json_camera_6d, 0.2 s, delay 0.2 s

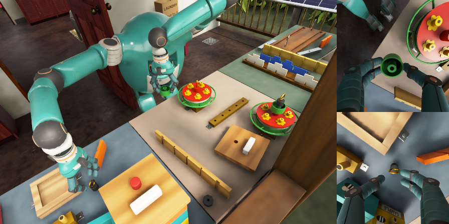R -265 225 643, 12 72 68, 24 -69 68, 34, tips 0 -26 145, 12 24 146, -12 25 146. L -14 -101 864, 10 71 70, 94 16 -30, 41, tips 0 29 145, 12 -29 147, -12 -29 147. Base. Camera 654, -10 -70 -70
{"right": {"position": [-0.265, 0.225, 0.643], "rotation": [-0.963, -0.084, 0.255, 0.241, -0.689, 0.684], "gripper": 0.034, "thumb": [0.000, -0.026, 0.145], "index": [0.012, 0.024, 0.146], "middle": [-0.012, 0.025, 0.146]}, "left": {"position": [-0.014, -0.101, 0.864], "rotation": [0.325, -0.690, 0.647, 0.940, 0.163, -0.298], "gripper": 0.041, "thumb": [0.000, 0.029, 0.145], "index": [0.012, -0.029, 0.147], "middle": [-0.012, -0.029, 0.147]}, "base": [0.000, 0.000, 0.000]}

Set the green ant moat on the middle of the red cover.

{"right": {"position": [-0.265, 0.225, 0.643], "rotation": [-0.963, -0.085, 0.255, 0.241, -0.689, 0.684], "gripper": 0.034, "thumb": [0.000, -0.027, 0.145], "index": [0.012, 0.025, 0.146], "middle": [-0.012, 0.025, 0.146]}, "left": {"position": [0.059, -0.143, 0.822], "rotation": [0.324, -0.692, 0.644, 0.940, 0.162, -0.299], "gripper": 0.026, "thumb": [0.000, 0.020, 0.143], "index": [0.012, -0.023, 0.145], "middle": [-0.012, -0.022, 0.145]}, "base": [0.000, 0.000, 0.000]}
